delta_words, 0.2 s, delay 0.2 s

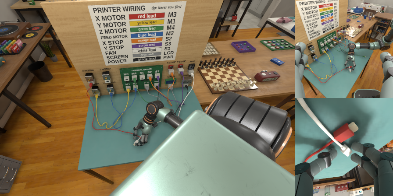R -60 726 270, -42 82 -39, 50 -15 -86, 24, tips 0 -20 146, 12 22 146, -12 20 147. L -351 192 114, 70 29 65, 68 0 -73, 126, tips 0 75 145, 12 -74 147, -12 -74 147. Base. Camera 746, 0 78 62, 100 0 0

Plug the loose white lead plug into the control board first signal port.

R near 1 close 12t500507500i500495500m500493500 L right 0 B500500500
